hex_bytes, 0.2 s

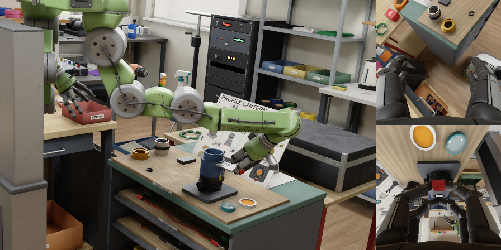R 217 592 1588, -46 76 46, -71 0 -70, 17, tips 18 -16 146, 18 18 146, -18 6 142, -18 -4 142. L -385 543 2026, 63 77 7, -16 22 -96, 126, tips 18 74 147, 18 -74 147, -18 -74 147, -18 74 147. Base. Camera 744, 2 28 96, 100 -8 0

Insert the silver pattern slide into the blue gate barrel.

7878008678017C97FEFBB800800800800800800800800800800800800806802802800800800000800800800800800800800800800800800800800800800
